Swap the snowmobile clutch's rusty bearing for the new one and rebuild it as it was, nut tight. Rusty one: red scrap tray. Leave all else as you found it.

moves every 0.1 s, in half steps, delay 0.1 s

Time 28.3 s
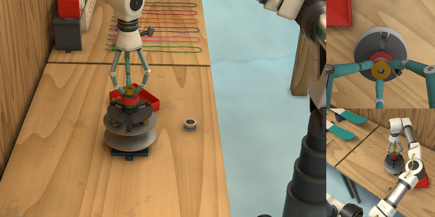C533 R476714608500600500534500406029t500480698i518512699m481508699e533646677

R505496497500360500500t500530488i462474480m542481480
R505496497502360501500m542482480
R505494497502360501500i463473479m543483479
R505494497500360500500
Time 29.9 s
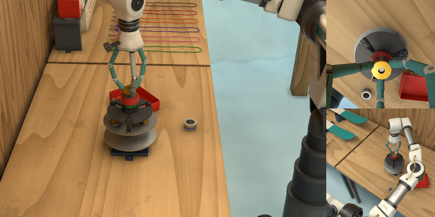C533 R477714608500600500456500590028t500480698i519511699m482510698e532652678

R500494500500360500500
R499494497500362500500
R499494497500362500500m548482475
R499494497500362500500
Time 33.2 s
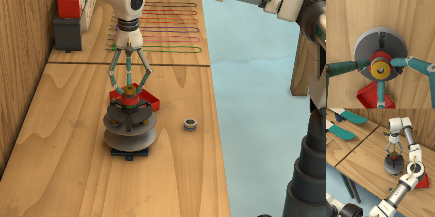C533 R477713608500600500420500561045t500471699i525514699m475515700e531652677

R503498499500638500500
R503498499500638500500
R503498499500636500500e502492501
R503498499500636500500
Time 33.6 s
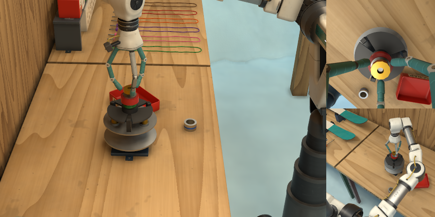C533 R477714608500600500489500599045t500471699i525514699m475515700e532651678

R503498497502636501500
R503498497500636500500
R503498497500638500500
R503498499500638500500
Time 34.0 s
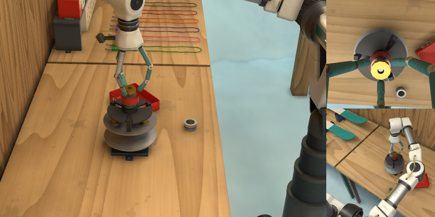C533 R476714608500600500563500577045t500471699i525514699m475515700e532650678

R504496499500638500500
R503496499500636500500
R503496497500636500500
R503498497500636500500
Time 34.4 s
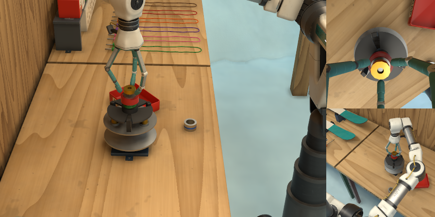C533 R477713608500600499600500508045t500471699i525514699m475515700e532649678

R503498497500636500500e501492496
R503498499501636498500
R503498499501638498500
R503498499500638500500
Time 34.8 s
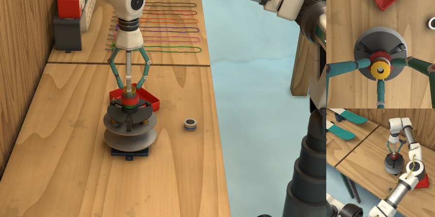C533 R477713608500600500575500434045t500471699i525514699m475515700e533647678

R503498497500638500500
R503498499500636500500
R503498499500632500500e502486494
R503498499500618500500
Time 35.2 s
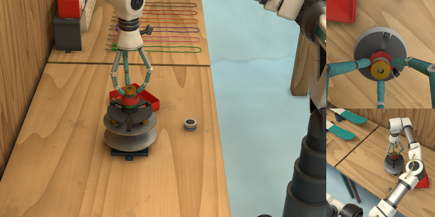C533 R476714608500600500505500400045t500471699i525514699m475515700e533646677

R503496497500596500500
R503498497500560500500
R503498499
hold
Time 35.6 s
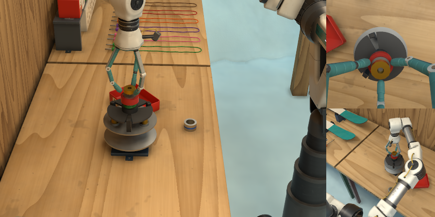C533 R476714608500600500463500407045t500471699i525514699m475515700e533644677

hold
hold
Rm501499499
R503498497500494500500t500505500i496498500m505497499
R503498497500486500500m504497500
